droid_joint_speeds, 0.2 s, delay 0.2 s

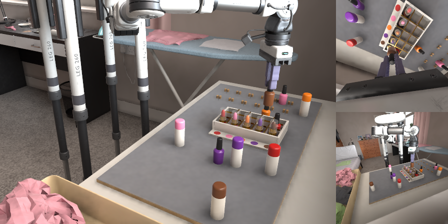R joints 29 108 -94 95 107 -84 7, 743 176 209, 1 0 -100, -85 53 0, 15. Torso joints 630. Base. Camera 1224 -638 540, -69 59 -43, 65 76 0

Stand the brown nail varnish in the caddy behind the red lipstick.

[0.26, -0.07, 0.26, 0.79, -0.06, -0.03, 0.58, 0.91, 0.005, 0.000, 0.000, 0.00]
